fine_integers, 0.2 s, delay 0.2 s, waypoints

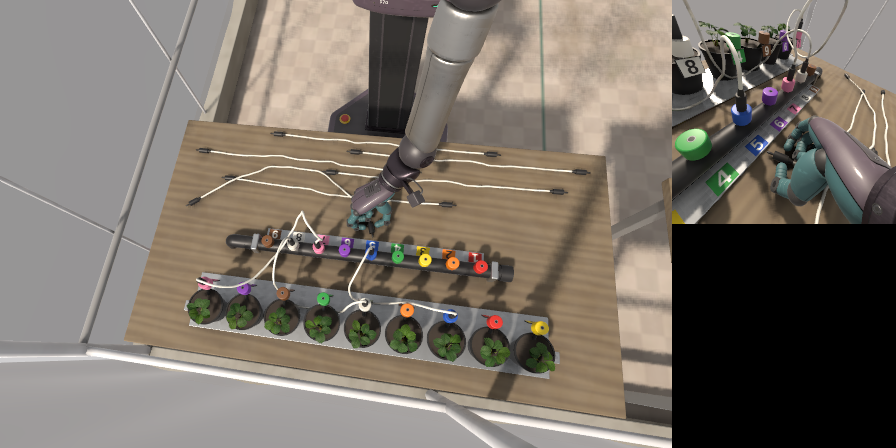R 576 -5 1, 36 12 -93, 30 -95 0, 10, tips 18 29 106, 18 65 108, 6 44 74, -10 40 66, -22 39 59. Base. Camera 865 16 909, -30 -11 -95, -15 99 -7
57553,-488,121,-29900,-4586,-5819,1027,1779,2892,10637,1775,6479,10801,642,4358,7406,-974,4045,6568,-2168,3913,5915,0,0,0

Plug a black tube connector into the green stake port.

57532,-504,-737,-29905,-4595,-5823,922,1703,2996,10603,1775,6461,10801,641,4365,7423,-979,4043,6518,-2151,3912,5923,-1,0,-6
